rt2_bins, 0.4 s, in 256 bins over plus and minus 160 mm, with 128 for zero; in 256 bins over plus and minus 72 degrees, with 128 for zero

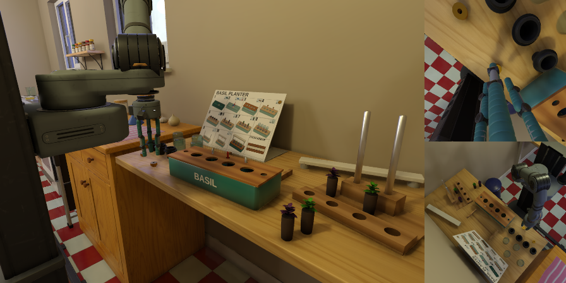R 354 198 65, 0 0 -100, 100 0 0, 42. Base. Camera -111 -639 370, 66 69 -28, 72 -70 -2

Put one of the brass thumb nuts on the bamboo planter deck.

0 128 129 120 128 128 128 172 128 128 128
